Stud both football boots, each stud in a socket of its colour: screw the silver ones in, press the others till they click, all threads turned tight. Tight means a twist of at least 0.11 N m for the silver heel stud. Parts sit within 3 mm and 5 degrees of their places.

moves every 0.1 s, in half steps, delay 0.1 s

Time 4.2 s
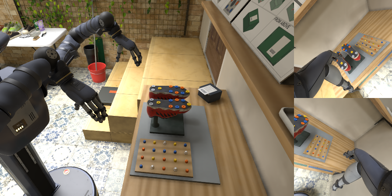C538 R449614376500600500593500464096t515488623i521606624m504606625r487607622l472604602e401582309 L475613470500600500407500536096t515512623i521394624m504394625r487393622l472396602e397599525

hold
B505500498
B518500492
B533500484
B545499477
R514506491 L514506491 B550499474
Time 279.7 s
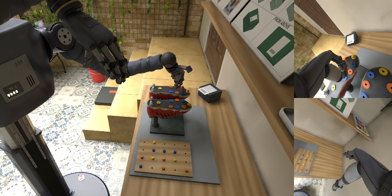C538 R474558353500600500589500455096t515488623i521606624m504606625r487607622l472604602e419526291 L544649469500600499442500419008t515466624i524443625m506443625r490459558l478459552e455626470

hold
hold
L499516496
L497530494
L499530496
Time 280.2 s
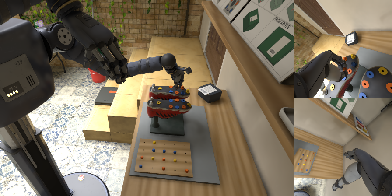C538 R474558353500600500589500455096t515488623i521606624m504606625r487607622l472604602e419526291 L544652469500600500442500419008t515466624i524443625m506443625r490459558l478459552e455627470

L501522499
L500518500t501493498i499504498r500499499
L500514500
L500508500
L499502499
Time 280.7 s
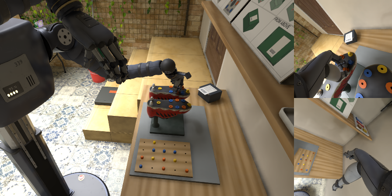C538 R474558353500600500589500455096t515488623i521606624m504606625r487607622l472604602e419526291 L544657468500600500442500419008t515466624i524443625m506443625r490458557l478459552e453629469

hold
hold
L500500500t501495499i499503499m500503499
L500498500t500498500i500501500m500501500
L500496500t500501500i500499500m500499500
L500494500t500502500i500498500m500498500
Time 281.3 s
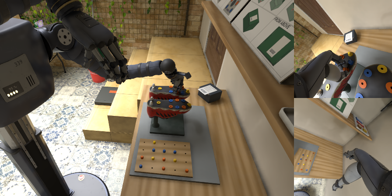C538 R474558353500600500589500455096t515488623i521606624m504606625r487607622l472604602e419526291 L544657468500600500442500419009t516466625i524443625m506443625r490458557l478459552e453629469

L500488500t500503500i500497500m500497500
L499482499t500504500i500496500m500496500
L489482495i500495500m500495500r500501504l500501503e499494510
L481484490l500501504
L479494490l500501502
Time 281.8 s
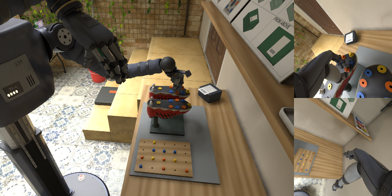C538 R474558353500600500589500455096t515488623i521606624m504606625r487607622l472604602e419526291 L543654468500600500442500419018t515470625i524438625m506438625r490458558l478459553e453628470

L481504490m500499500r500500502l500500502
L490514493r500500502
L497520497r500500502l500500503
L500528500r500500502
L500538500500500503500i500498501r500500502
